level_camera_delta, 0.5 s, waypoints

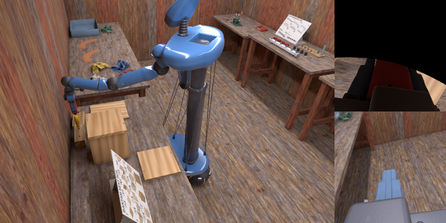R 68 996 2412, -24 27 93, 97 0 25, 0. L -686 1097 1518, 1 100 0, -31 0 95, 46. Base. Camera 1300, 1 60 80, 100 -2 0

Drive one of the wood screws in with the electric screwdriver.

R500500500 L501512500500500500490 B500500500
